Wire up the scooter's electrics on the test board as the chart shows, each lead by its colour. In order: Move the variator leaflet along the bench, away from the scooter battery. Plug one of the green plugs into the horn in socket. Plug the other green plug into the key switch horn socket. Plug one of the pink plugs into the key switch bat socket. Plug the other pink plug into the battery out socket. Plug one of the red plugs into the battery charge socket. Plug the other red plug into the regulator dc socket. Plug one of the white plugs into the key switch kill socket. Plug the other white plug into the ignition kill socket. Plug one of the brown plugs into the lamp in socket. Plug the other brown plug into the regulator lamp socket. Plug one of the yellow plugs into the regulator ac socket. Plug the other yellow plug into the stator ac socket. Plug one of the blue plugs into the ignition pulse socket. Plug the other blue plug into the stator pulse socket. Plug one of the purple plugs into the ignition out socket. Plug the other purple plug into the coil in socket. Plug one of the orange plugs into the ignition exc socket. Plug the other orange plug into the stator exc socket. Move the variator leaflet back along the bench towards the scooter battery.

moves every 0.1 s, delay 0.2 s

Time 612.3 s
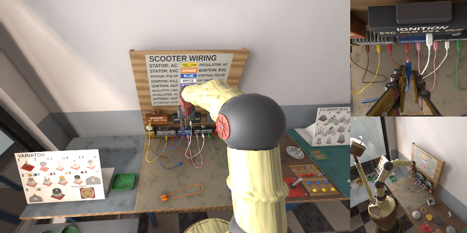C540 R516653404500598518600499506011e536544297

R500505514
R501503508
hold
hold
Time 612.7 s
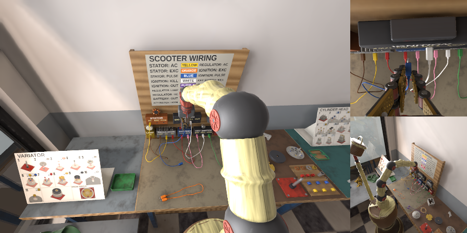C541 R517656411500598518600499506011e535547303

R501498499
hold
hold
hold
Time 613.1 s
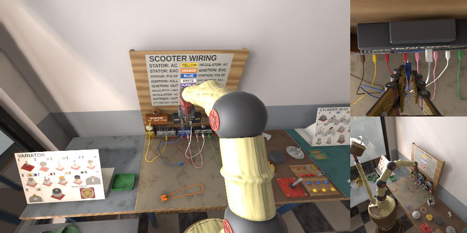C540 R517656411500598518600499506011e535547304

R500498499
hold
R499498498
R500498498
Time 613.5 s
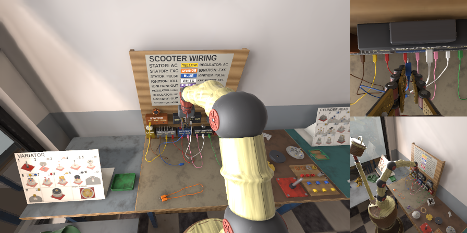C540 R517656411500598518600499506011e535547304

hold
hold
hold
R501499503
R501499507500499500500
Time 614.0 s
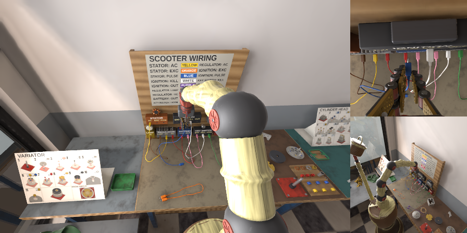C540 R516656411500598518600499506011e535547303

R501499510500498500500
R501499510
R501499510501499501500
R501499510502500501500
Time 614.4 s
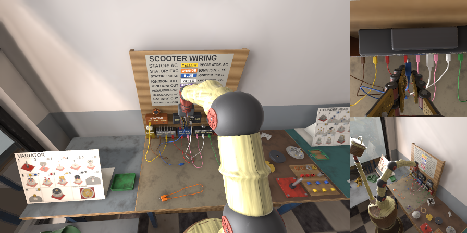C541 R516657415500598518600499508011e535548307

R501499512
R500499518503500500500
R500500521504500500500
R500500523
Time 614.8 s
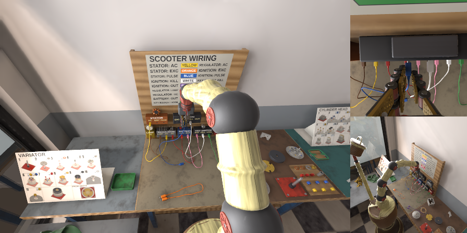C540 R516657419499598518600499508011e534550312

R500500523
R500500517
R500500508504501500500
R501499499503501500500
